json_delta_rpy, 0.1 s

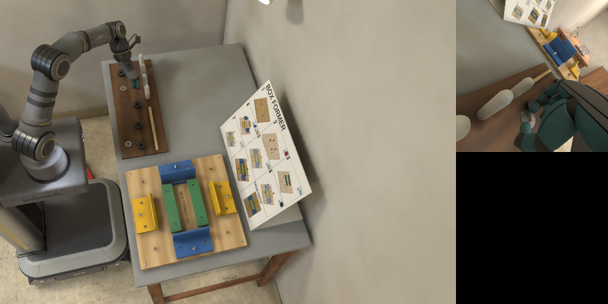R 400 250 61, 0 0 -100, 22 -98 0, 10, tips 15 22 91, 15 53 92, 6 37 58. Base. Camera 381 -762 1375, 20 44 -88, 96 -25 9

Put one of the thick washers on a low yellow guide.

{"arm": {"position": {"x": 11.4, "y": -22.8, "z": 4.6}, "rotation": {"roll": 0.1, "pitch": 0.0, "yaw": 0.5}, "grip": 0.00}}
